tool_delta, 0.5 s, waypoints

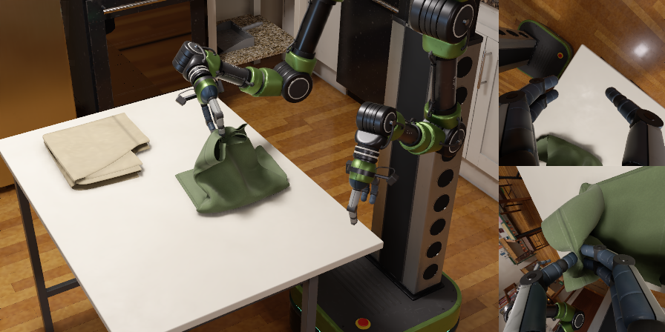R -80 1113 1812, 32 78 -54, -22 62 75, 3, tips 0 -14 143, 12 6 145, -12 5 145. L 272 1194 1586, 5 100 8, -49 10 -87, 70, tips 0 44 146, 12 -43 146, -12 -43 147. Base. Camera 1287, 0 56 83, 100 0 0

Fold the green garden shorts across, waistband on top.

R511556503509498500497t500523488i500482491m500480489 L500500500500500500499t500499500i500500500m500500500 B500500500
